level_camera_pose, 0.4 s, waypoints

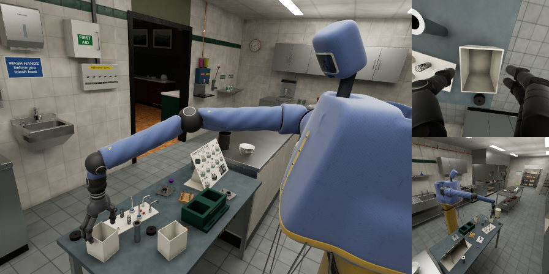R -419 786 834, 0 100 0, -44 0 -90, 107, tips 0 -66 177, 15 64 179, -15 64 179. Base. Camera 921, 3 34 94, 100 -8 0
R395697458500600500456500410107t500500500i500500500m500500500 B500500500

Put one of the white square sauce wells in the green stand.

R395701458500600500456500410108
